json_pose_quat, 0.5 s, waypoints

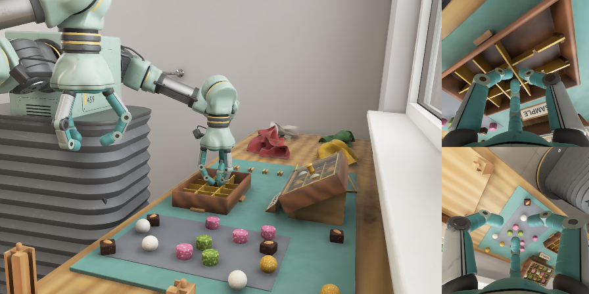R 318 -420 230, 0 1 -100, 0 100 1, 44, tips 0 -30 132, 26 15 132, -26 15 132. L 434 33 49, 1 -1 -100, 9 100 0, 13, tips 0 15 147, 11 -7 146, -12 -8 147. Base. Camera 676 -999 384, -22 95 -22, 97 23 4
{"right": {"position": [0.318, -0.420, 0.230], "rotation": [0.002, 0.000, 1.000, 0.004], "gripper": 0.044, "thumb": [0.000, -0.030, 0.132], "index": [0.026, 0.015, 0.132], "middle": [-0.026, 0.015, 0.132]}, "left": {"position": [0.434, 0.033, 0.049], "rotation": [0.007, 0.044, 0.999, -0.002], "gripper": 0.013, "thumb": [0.000, 0.015, 0.147], "index": [0.011, -0.007, 0.146], "middle": [-0.012, -0.008, 0.147]}, "base": [0.000, 0.000, 0.000]}

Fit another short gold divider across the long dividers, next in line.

{"right": {"thumb": [0.000, -0.031, 0.133]}, "left": {"position": [0.434, 0.034, 0.057], "gripper": 0.016, "thumb": [0.000, 0.015, 0.146], "index": [0.016, -0.008, 0.147]}}
